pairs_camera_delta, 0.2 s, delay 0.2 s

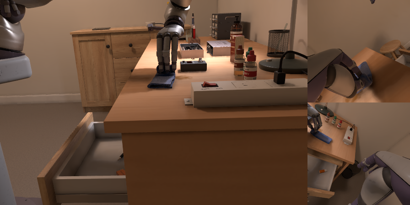R -338 -185 540, 5 94 32, 93 7 -36, 106, tips 16 -12 136, 28 115 137, 6 116 138, -18 116 134. L 32 -105 801, -3 100 -7, 19 7 98, 0, tips 18 -49 134, 24 -65 139, 6 -62 138, -12 -56 134. Camera 942, -5 -95 -32

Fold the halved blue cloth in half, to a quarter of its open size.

R: position x=+0 y=+0 z=+0 | L: position x=+1 y=+4 z=+7 rotation rx=-1.0 ry=-0.2 rz=+0.5 thumb thumb_x=-2 thumb_y=+4 thumb_z=+2 index index_x=+0 index_y=+4 index_z=-2 middle middle_x=+0 middle_y=-1 middle_z=+0 ring ring_x=-1 ring_y=-8 ring_z=+0
